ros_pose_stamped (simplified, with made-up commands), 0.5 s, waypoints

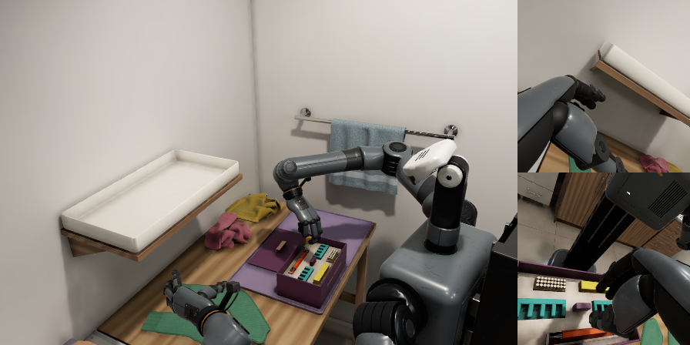R 496 -126 168, -2 -3 -100, -96 29 1, 27, tips 17 25 124, 25 68 125, 6 69 124, -13 40 67. L 457 359 311, 57 -77 -28, -81 -57 -10, 96, tips 17 13 122, 29 -106 123, 6 -107 125, -18 -107 121. Base. Camera -204 837 974, 62 -65 -43, -74 -67 -4
right_pose: {position: {x: 0.4955, y: -0.1256, z: 0.1681}, orientation: {x: 0.594, y: -0.804, z: 0.007, w: 0.014}}
right_gripper: {position: 0.0266}
right_thumb: {thumb_x: 0.0166, thumb_y: 0.0254, thumb_z: 0.1235}
right_index: {index_x: 0.0255, index_y: 0.0685, index_z: 0.1247}
right_middle: {middle_x: 0.0056, middle_y: 0.0685, middle_z: 0.1243}
right_ring: {ring_x: -0.0131, ring_y: 0.0401, ring_z: 0.0666}
left_pose: {position: {x: 0.4575, y: 0.3589, z: 0.3112}, orientation: {x: 0.698, y: -0.394, z: 0.548, w: 0.241}}
left_gripper: {position: 0.0960}
left_thumb: {thumb_x: 0.0168, thumb_y: 0.0126, thumb_z: 0.1220}
left_index: {index_x: 0.0291, index_y: -0.1060, index_z: 0.1235}
left_middle: {middle_x: 0.0056, middle_y: -0.1069, middle_z: 0.1246}
left_ring: {ring_x: -0.0180, ring_y: -0.1070, ring_z: 0.1210}
base: {forward: 0.0000, left: 0.0000, turn_left: 0.000}

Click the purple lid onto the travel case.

right_pose: {position: {x: 0.5349, y: -0.1374, z: 0.2179}, orientation: {x: 0.343, y: -0.939, z: 0.006, w: 0.012}}
right_gripper: {position: 0.0264}
right_thumb: {thumb_x: 0.0167, thumb_y: 0.0255, thumb_z: 0.1235}
right_index: {index_x: 0.0252, index_y: 0.0678, index_z: 0.1240}
right_middle: {middle_x: 0.0056, middle_y: 0.0682, middle_z: 0.1243}
right_ring: {ring_x: -0.0132, ring_y: 0.0401, ring_z: 0.0667}
left_pose: {position: {x: 0.4573, y: 0.3586, z: 0.3113}, orientation: {x: 0.698, y: -0.394, z: 0.548, w: 0.241}}
base: {forward: 0.0001, left: 0.0000, turn_left: 0.000}
